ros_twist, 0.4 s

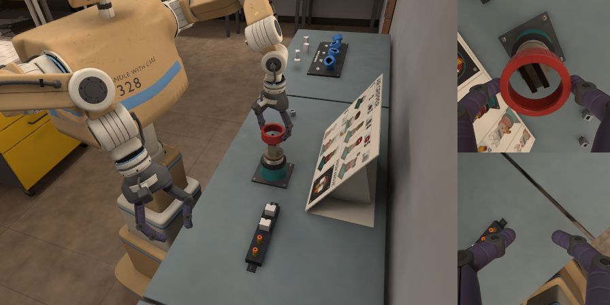R 452 -331 254, 41 -5 -91, -59 -77 -23, 39, tips 0 -28 146, 0 28 147. L 447 142 180, 0 0 -100, -97 23 0, 67, tips 0 44 146, 0 -40 147. Base. Camera 788 -593 780, -44 63 -64, 85 52 -7

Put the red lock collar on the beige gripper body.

right_twist: {linear: {x: 0.000, y: 0.000, z: 0.000}, angular: {x: 0.00, y: 0.00, z: 0.00}}
right_gripper: {position: 0.039}
right_thumb: {thumb_x: 0.000, thumb_y: 0.000, thumb_z: 0.000}
right_index: {index_x: 0.000, index_y: 0.000, index_z: 0.000}
left_twist: {linear: {x: 0.007, y: 0.001, z: -0.053}, angular: {x: -0.03, y: 0.01, z: 0.01}}
left_gripper: {position: 0.053}
left_thumb: {thumb_x: 0.000, thumb_y: 0.000, thumb_z: 0.000}
left_index: {index_x: 0.000, index_y: 0.000, index_z: 0.000}
cmd_vel: {linear: {x: 0.000, y: 0.000}, angular: {z: 0.000}}
